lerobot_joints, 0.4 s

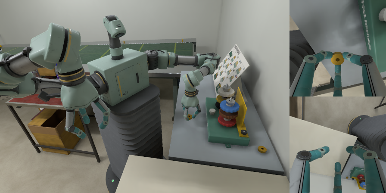R joints 154 55 -123 98 -106 137 57, 380 -358 403, 0 0 -100, -34 94 0, 52, tips 0 -34 146, 30 17 146, -29 17 146. L joints 80 50 -86 136 -134 113 91, 347 200 68, 0 0 -100, 75 66 0, 29, tips 0 23 146, 20 -11 146, -20 -11 146. Torso joints 357. Base. Camera 790 -479 736, -65 53 -54, 68 73 -10
{"right_j1.pos": 153.6, "right_j2.pos": 54.8, "right_j3.pos": -122.5, "right_j4.pos": 98.1, "right_j5.pos": -105.8, "right_j6.pos": 137.4, "right_j7.pos": 56.6, "right_grip.pos": 36, "right_thumb_x.pos": 0.0, "right_thumb_y.pos": -33.8, "right_thumb_z.pos": 146.4, "right_index_x.pos": 29.6, "right_index_y.pos": 16.8, "right_index_z.pos": 146.3, "right_middle_x.pos": -29.0, "right_middle_y.pos": 16.6, "right_middle_z.pos": 146.3, "left_j1.pos": 80.1, "left_j2.pos": 49.6, "left_j3.pos": -85.7, "left_j4.pos": 136.5, "left_j5.pos": -134.0, "left_j6.pos": 113.0, "left_j7.pos": 90.6, "left_grip.pos": 21, "left_thumb_x.pos": 0.0, "left_thumb_y.pos": 22.6, "left_thumb_z.pos": 145.7, "left_index_x.pos": 20.2, "left_index_y.pos": -11.1, "left_index_z.pos": 145.5, "left_middle_x.pos": -19.7, "left_middle_y.pos": -11.0, "left_middle_z.pos": 145.5, "t1.pos": 356.7, "forward.pos": 0.0, "left.pos": 0.0, "turn_left.pos": 0.0}

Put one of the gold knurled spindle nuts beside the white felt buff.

{"right_j1.pos": 153.6, "right_j2.pos": 54.8, "right_j3.pos": -122.5, "right_j4.pos": 98.1, "right_j5.pos": -105.8, "right_j6.pos": 137.4, "right_j7.pos": 56.6, "right_grip.pos": 36, "right_thumb_x.pos": 0.0, "right_thumb_y.pos": -33.2, "right_thumb_z.pos": 146.7, "right_index_x.pos": 29.3, "right_index_y.pos": 16.4, "right_index_z.pos": 146.3, "right_middle_x.pos": -29.3, "right_middle_y.pos": 16.6, "right_middle_z.pos": 146.3, "left_j1.pos": 92.5, "left_j2.pos": 58.5, "left_j3.pos": -82.4, "left_j4.pos": 129.8, "left_j5.pos": -123.3, "left_j6.pos": 119.2, "left_j7.pos": 73.5, "left_grip.pos": 10, "left_thumb_x.pos": 0.0, "left_thumb_y.pos": 12.0, "left_thumb_z.pos": 141.2, "left_index_x.pos": 6.1, "left_index_y.pos": -4.2, "left_index_z.pos": 138.5, "left_middle_x.pos": -5.7, "left_middle_y.pos": -3.0, "left_middle_z.pos": 138.5, "t1.pos": 356.7, "forward.pos": 0.0, "left.pos": 0.0, "turn_left.pos": 0.0}
